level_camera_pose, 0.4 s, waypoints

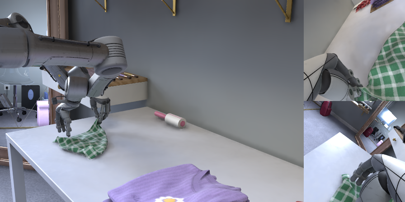R -358 523 1488, 0 100 0, -55 0 84, 50, tips 13 18 134, 25 84 135, 6 84 135, -11 84 132. L -237 535 1682, 3 100 -1, -93 3 38, 0, tips 18 -47 134, 27 -55 136, 5 -48 134, -11 -51 131. Base. Camera 588, 0 26 97, 100 0 0
R410631622500600500445500584050t500500500i500500500m500500500r500500500 L441634671503600499407503538000t500500500i500500500m500500500r500500500 B500500500

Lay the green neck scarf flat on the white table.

R408641629498600502450497586051r500501500 Lt505461477i491527486m500509494
